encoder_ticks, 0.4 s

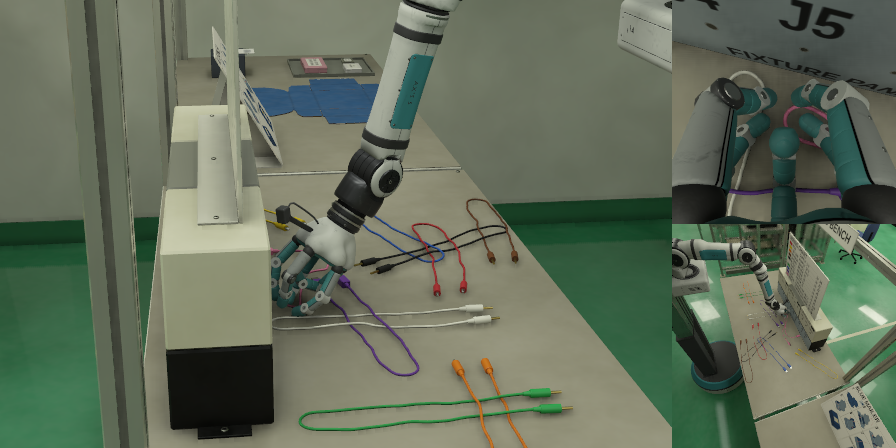R joints 11 83 82 140 22 -19, 692 -62 19, 56 14 -82, -50 -73 -46, 30, tips 0 -24 146, 24 -8 147, 14 19 147, 13 -17 93, -21 -7 147. Torso joints 970. Base. Camera 814 1445 716, -12 -93 -35, -99 13 0
2176,2988,2981,3640,2300,1831,30,0,-24,146,24,-8,147,14,19,147,13,-17,93,-21,-7,147,970,0,0,2048

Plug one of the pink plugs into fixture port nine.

2189,2941,3039,3641,2314,1821,25,0,-24,146,23,-8,147,10,14,146,13,-17,94,-17,-6,146,970,0,0,2048
